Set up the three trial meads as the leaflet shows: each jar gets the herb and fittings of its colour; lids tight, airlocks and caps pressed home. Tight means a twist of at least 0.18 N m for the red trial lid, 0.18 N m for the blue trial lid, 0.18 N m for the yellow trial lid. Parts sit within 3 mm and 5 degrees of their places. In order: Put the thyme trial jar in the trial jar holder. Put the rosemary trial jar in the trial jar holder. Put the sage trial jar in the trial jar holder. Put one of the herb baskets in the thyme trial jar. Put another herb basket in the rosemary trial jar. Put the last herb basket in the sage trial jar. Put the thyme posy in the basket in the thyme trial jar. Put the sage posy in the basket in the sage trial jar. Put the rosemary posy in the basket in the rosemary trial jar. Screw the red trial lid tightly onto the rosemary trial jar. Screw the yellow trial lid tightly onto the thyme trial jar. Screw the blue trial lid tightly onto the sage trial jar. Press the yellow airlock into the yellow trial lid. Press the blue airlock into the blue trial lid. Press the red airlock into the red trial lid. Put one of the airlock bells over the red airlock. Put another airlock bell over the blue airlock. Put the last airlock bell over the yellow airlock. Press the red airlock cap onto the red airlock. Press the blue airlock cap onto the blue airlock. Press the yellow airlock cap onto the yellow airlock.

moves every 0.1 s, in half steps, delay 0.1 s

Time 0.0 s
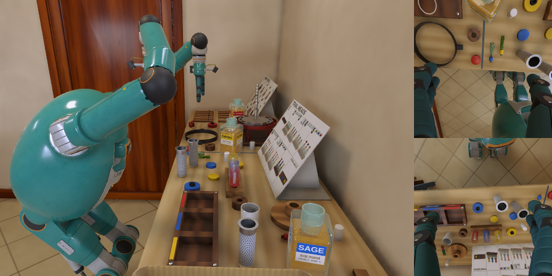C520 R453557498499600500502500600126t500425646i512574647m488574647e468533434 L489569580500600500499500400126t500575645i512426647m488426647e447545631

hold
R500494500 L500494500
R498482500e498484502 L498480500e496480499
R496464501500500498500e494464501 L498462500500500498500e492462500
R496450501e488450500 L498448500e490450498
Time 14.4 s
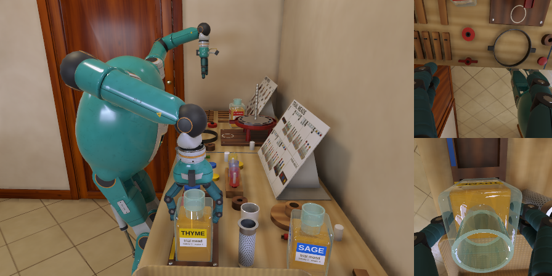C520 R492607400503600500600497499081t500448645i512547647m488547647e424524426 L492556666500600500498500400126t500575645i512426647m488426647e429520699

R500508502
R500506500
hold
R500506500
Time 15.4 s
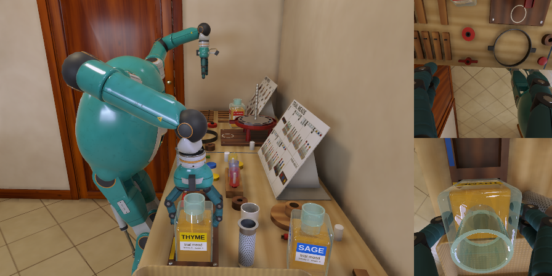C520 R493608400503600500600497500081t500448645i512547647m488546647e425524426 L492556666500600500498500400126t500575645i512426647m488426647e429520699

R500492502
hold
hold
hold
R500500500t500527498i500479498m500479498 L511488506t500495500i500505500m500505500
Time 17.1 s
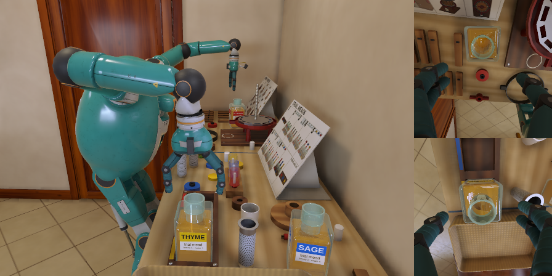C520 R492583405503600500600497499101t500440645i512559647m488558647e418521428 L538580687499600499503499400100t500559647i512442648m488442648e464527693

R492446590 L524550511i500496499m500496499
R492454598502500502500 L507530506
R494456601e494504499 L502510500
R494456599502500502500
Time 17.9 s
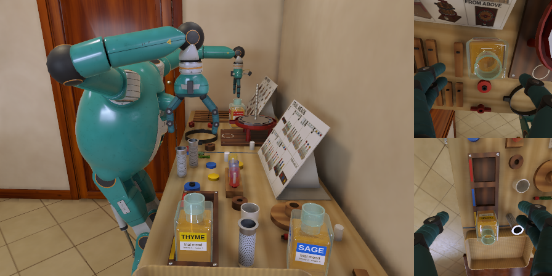C520 R489561447501600499600499499101t500440645i512559647m488559647e418520428 L541587688500600500503500400108t500563645i512438647m488438647e467529692

R498474561502500502500
R499486535
hold
hold
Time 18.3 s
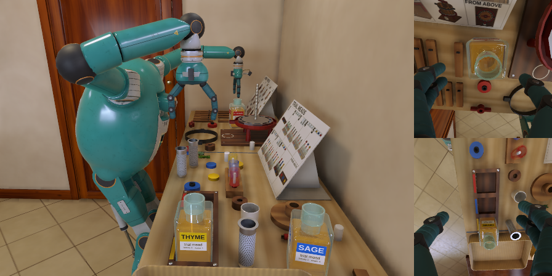C520 R489558456500600499600500499101t500440645i512559647m488559647e422520428 L541587688500600500503500400108t500563645i512438647m488438647e467529692

hold
hold
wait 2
R500502498
hold
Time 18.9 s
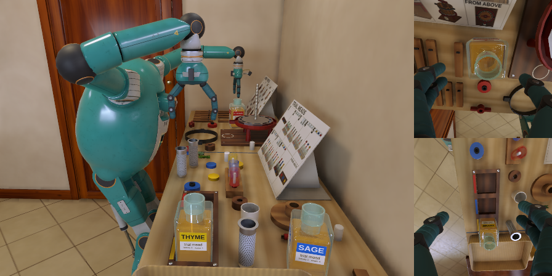C520 R489558455500600500600500499101t500440645i512559647m488559647e422520428 L541587688500600500503500400108t500563645i512438647m488438647e467529692

hold
hold
L498522491500504502500
L495550483500506502500
L497578485500506500500
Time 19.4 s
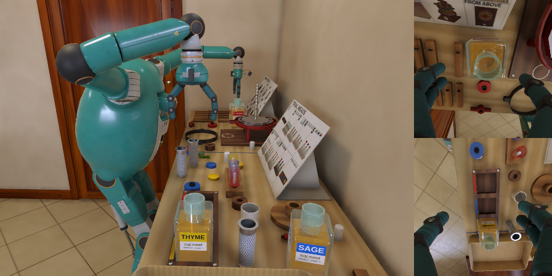C520 R489558455500600500600500499101t500440645i512559647m488559647e422520428 L541588687500600500502500400108t500563645i512438647m488438647e467530692

L497592495
L498582500500500500500
L500562500
L500538500
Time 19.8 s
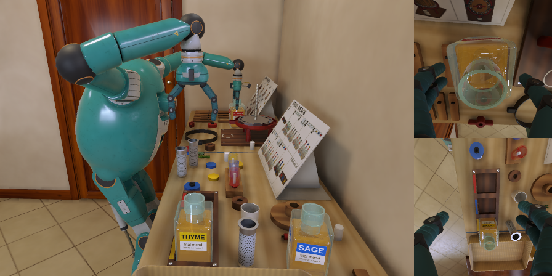C520 R489558455500600500600500499101t500440645i512559647m488559647e422520428 L540607686499600500499500400108t500563645i512438647m488438647e468536692

R500500500 L500524500
L500512500
hold
hold
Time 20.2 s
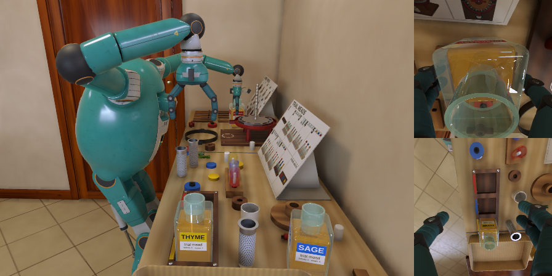C520 R489558455500600500600500499101t500440645i512559647m488559647e422520428 L540612686499600500499500400108t500563645i512438647m488438647e468538692

hold
L504492501500494500500
L508486502500490500500
L508484502500490500500
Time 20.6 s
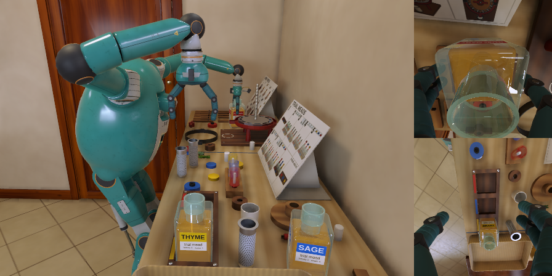C520 R489558455500600500600500499101t500440645i512559647m488559647e422520428 L541611686500600500502500400108t500563645i512438647m488438647e468537692

L506486501500490500500
L504492501
L502498500500498498500
hold
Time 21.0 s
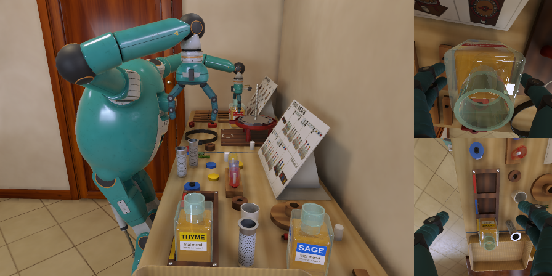C520 R489558455500600500600500499101t500440645i512559647m488559647e422520428 L542609686500600500508500400108t500563645i512438647m488438647e469537692

hold
Lt500494500i500504500m500504500
Lt500487500i500512500m500512500
Li500512500m500512500
Li500512500m500512500
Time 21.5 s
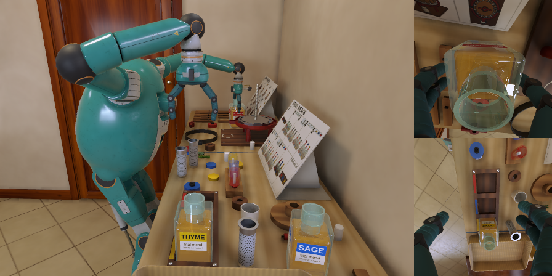C520 R489558455500600500600500499101t500440645i512559647m488559647e422520428 L542609686500600500508500400094t500555645i512445647m488445647e469537692

Lt500496500i500511500m500511500
Lt500499501i500505500m500505500
Lt500484501i500514500m500514500
Lt500469497i500524498m500523498
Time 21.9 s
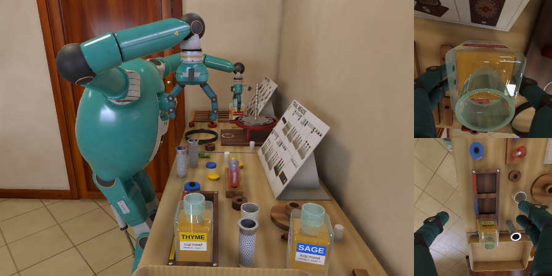C520 R489558456500600500600500499101t500440645i512559647m488559647e422520428 L542609686500600500508500400084t500553646i512451647m488451647e469537692

Lt500468497i500525498m500524498
Lt500464494i500531496m500530496
L500496500m500531496
L500472500
L500442500t500464494
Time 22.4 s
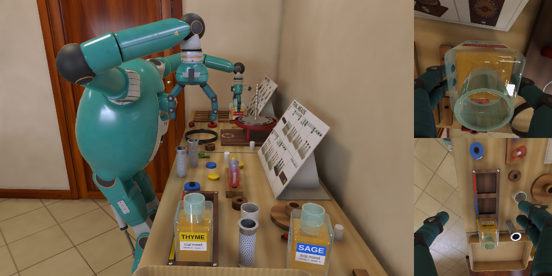C520 R489558455500600500600500499101t500440645i512559647m488559647e422520428 L542609686500600500508500400082t500551646i512452647m488452647e469536692

L501406496
L496384489500502500500e495458495
L488388469500504500500
L478406447500504500500
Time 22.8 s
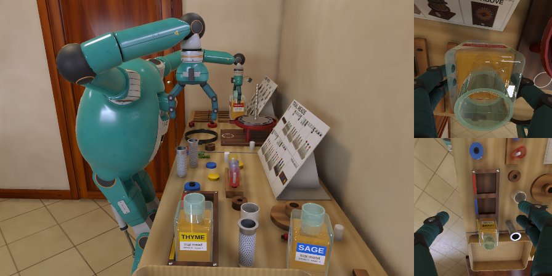C520 R489558456500600500600500499101t500440645i512559647m488559647e422520428 L541590685500600500507500400082t500550646i512452647m488452647e467529692

L468434424
L460450412500502502500
L458462404500504502500
L459470402
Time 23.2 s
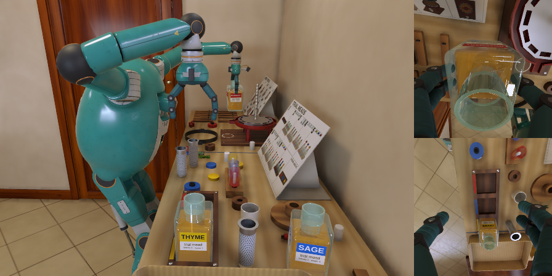C520 R489558456500600500600500499101t500440645i512559647m488559647e422520428 L534577668500600500505500400082t500550646i512452647m488452647e464525692

L459474400498502500500
L459480402500504500500
L457482401e521486486
L457482400498502502500e526486481
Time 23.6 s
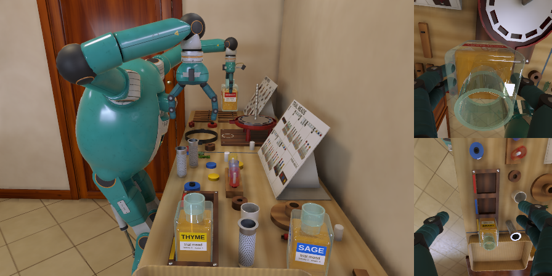C520 R489558456500600500600500499101t500440645i512559647m488559647e422520428 L525573646501600501502501400082t500550646i512452647m488452647e467523690

L457482400498504502500e533488476
L457484400e538486471
L459484402500502502500
L459482400500502502500
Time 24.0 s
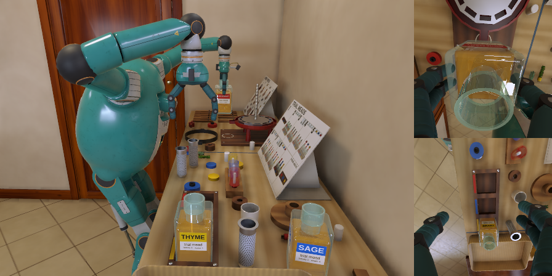C520 R489558456500600500600500499101t500440645i512559647m488559647e422520428 L516571625500600500500500400082t500550646i512452647m488452647e475521684

L457482401500504500500
L458484406498504500500
L465486420
L475488440
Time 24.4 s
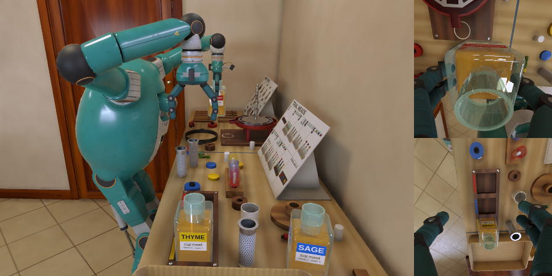C520 R489558455500600500600500499101t500440645i512559647m488559647e422520428 L508569606500600501498501400082t500550646i512452647m488452647e484519675

L486490469
L496492491500502500500e504494493
Le498494498
hold
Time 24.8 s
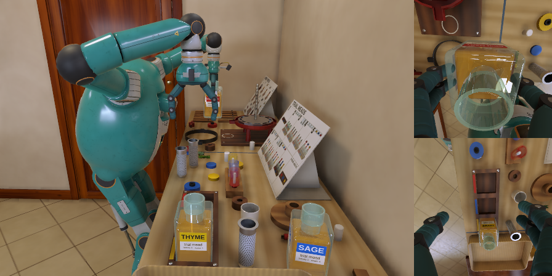C520 R489558455500600500600500499101t500440645i512559647m488559647e422520428 L505568598500600500497500400082t500550646i512452647m488452647e488517670

hold
B500499500
B500496500
B500494500
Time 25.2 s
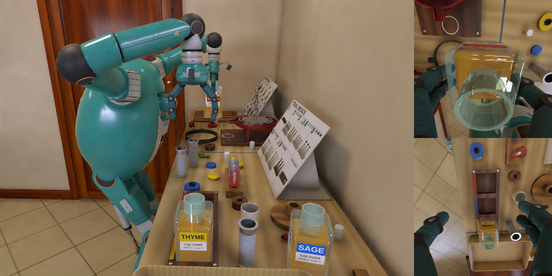C520 R489558455500600500600500499101t500440645i512559647m488559647e422520427 L505568598500600500497500400082t500550646i512452647m488452647e488517669

B499491500
B499489500
B499486500
B499484500
